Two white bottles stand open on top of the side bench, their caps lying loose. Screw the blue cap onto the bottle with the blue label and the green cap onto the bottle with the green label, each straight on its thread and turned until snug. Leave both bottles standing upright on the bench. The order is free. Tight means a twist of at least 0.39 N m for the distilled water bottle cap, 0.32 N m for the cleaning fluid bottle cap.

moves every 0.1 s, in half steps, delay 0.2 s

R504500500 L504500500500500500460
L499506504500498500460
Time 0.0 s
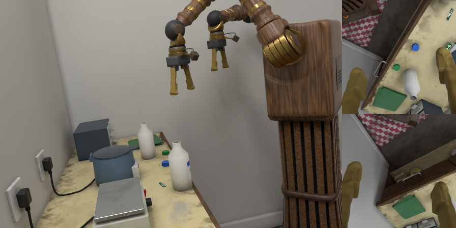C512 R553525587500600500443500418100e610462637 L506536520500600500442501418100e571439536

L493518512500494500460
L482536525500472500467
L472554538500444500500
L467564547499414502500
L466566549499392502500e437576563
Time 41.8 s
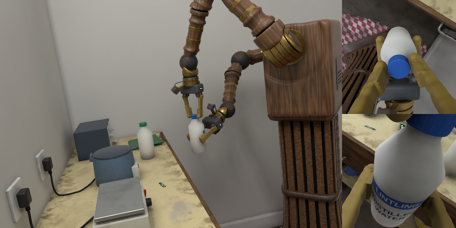C512 R513588542426535443439500580062e588518618 L516566545500600501423499564030e549445516

L504496495498526499500
R506494496 L504496495498520499500
L506496496498516499500
L505496498498514499500
R504494495497496501500 L503496497498514499500
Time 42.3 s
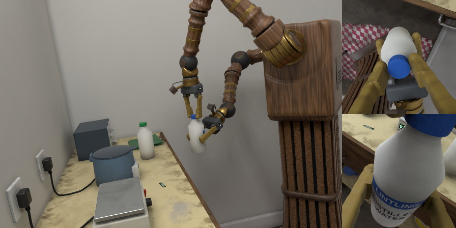C512 R513589542425535444440500580062e588518618 L516566545500600501435499576030e548445514

L503496497498514499500
R504498500500500500500 L503496497500498500500
L505496498
hold
hold
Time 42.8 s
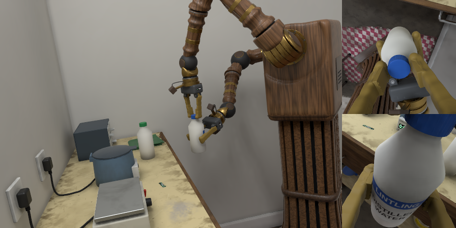C512 R512589543424535445441499580062e588518618 L516566545500600501439499580030e548446513

R503496497
R503496497498502499538 L503496497
hold
hold
hold
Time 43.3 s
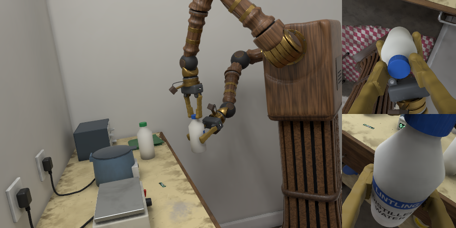C512 R513589543425535444440499580063e588518618 L516566545500600501438499578030e548445513

hold
hold
R509496499 L500496494
R519496505 L498496482
R533492519 L492496465
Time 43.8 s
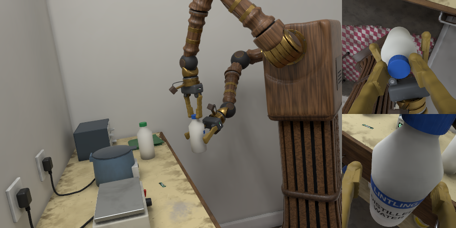C512 R513589543424535445441500581100e588518618 L516566545500600501438499578030e548445514

R554484536 L485496438
R567478548 L478496414
R570474547 L474496397
R560474539 L470496390
R544478526 L469496387
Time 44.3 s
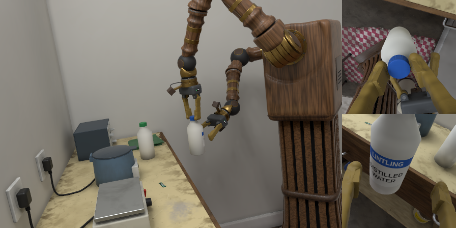C512 R520587549424535445441500581100e589514624 L513566536500600501438499578030e547446506

R528484515500498500500 L469496387497500501500
R515490506 L468496384
L468496384
L470496385
L469496387
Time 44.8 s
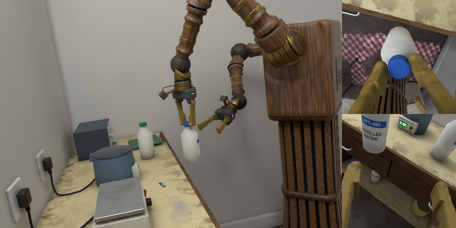C512 R529584555425536444440500580100e591508632 L506566513500600501438499578030e547448488

L469494387497500501500
L469494387e486534460
L469494391e481530477
L473496399e476526495
L477496411497500501500e473524504
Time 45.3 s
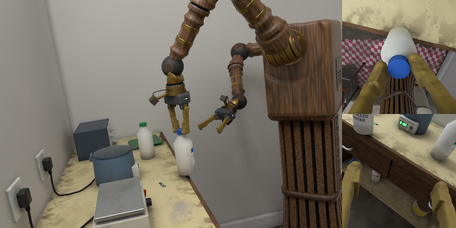C512 R529584555425536444440500580100e591508632 L499566490500600501438499578030e550453471

L482498426e468522511
L486504443e464524514
L491510462e463526513
L496514477
L502510490
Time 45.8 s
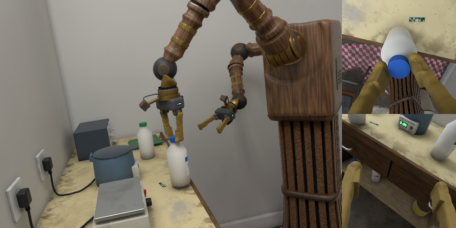C512 R529583555425536444440500580100e591508632 L494566472500600500438500578030e549455468

hold
hold
L503498499
hold
hold
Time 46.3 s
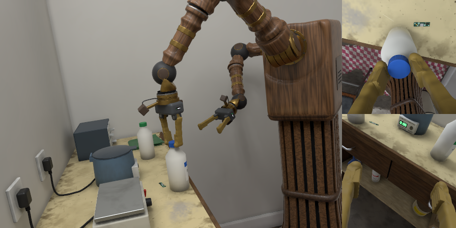C512 R529583555425536444440500580100e591508632 L493569470500600500438500578030e547457467

L503500497500500500520
hold
hold
hold
L503492499
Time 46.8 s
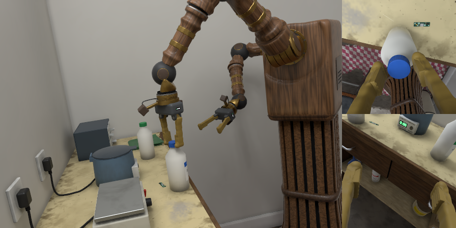C512 R529583555425536444440500580100e591508632 L493569470500600500437500578039e547457467

L503476499
L507454498e499486525
L514422501e513464537
L526402506e527450547
L533400509e530446555
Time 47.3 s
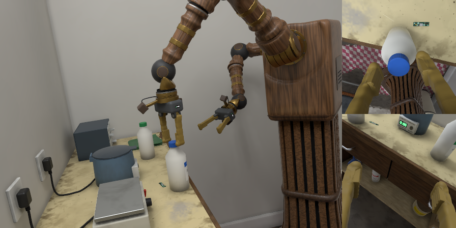C512 R529584555425536444440500580100e591508632 L493566470500600500437500578050e549456468

L537418510501500498500e525456551
L531444508e512474541
L524466505e499488530
L514482501e485500522
hold
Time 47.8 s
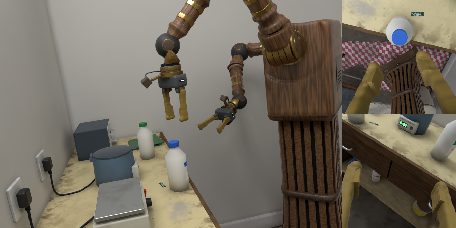C512 R529583555425535444440500580100e591508632 L499548472500600500437500578050e560444475

hold
hold
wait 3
L497490501
L497486503
hold
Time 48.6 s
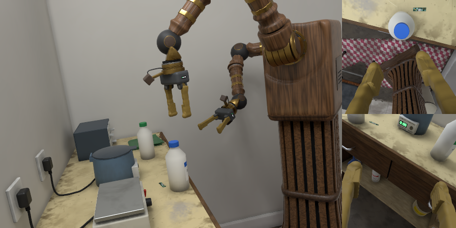C512 R529583555425536444440500580100e591508632 L500547472502600499437502578050e561443476

L497486501
hold
L498490499
hold
hold
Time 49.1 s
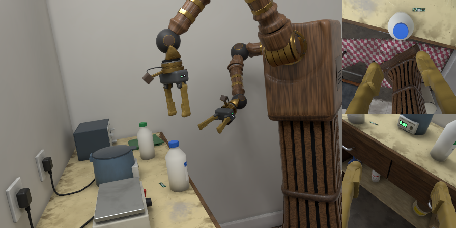C512 R529583555425536444440500580100e591508632 L500546472502600499437502578050e561442476

hold
hold
hold
hold
hold
